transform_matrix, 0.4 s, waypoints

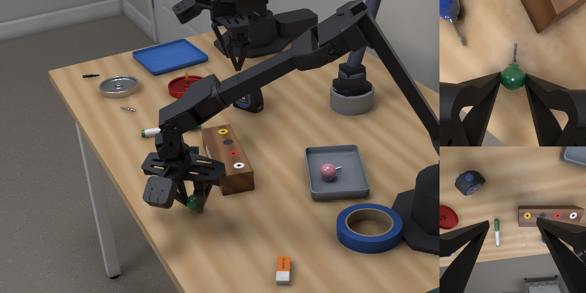R 288 14 907, 3 -3 -100, 8 100 -3, 66. L 462 243 740, -15 -16 -98, -74 67 0, 30. Camera 732 1346 1516, -25 -83 -50, -94 33 -8
right matrix: -0.996 0.080 0.027 0.288 0.079 0.996 -0.034 0.014 -0.030 -0.031 -0.999 0.907; gripper: 0.066
left matrix: -0.657 -0.738 -0.151 0.462 -0.721 0.674 -0.160 0.243 0.220 0.004 -0.975 0.740; gripper: 0.030

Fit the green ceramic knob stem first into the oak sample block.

left matrix: -0.694 -0.720 0.007 0.460 -0.720 0.694 0.001 0.240 -0.005 -0.004 -1.000 0.790; gripper: 0.020
